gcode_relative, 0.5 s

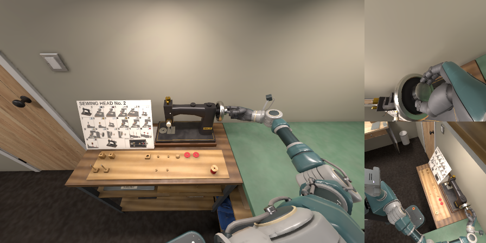R 549 -462 216, 34 94 1, 85 -31 -42, 38, tips 15 20 124, 25 72 125, 7 74 125, -9 41 58, -21 40 53. Base. Head -21 44. Camera 128 -36 654, 68 -25 -69, -35 -94 0

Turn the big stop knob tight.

G91 G1 X2.1 Y0.5 Z-1.6 A23.1 B47.1 C10.6 S23.2
M100 (thumb) -0.7 -3.7 1.1
M100 (index) -0.4 2.0 0.7
M100 (middle) -0.5 2.1 0.8
M100 (ring) -0.9 0.8 -0.3
M100 (little) -0.3 0.8 -1.8
M100 (base) 0.0 0.1 0.1
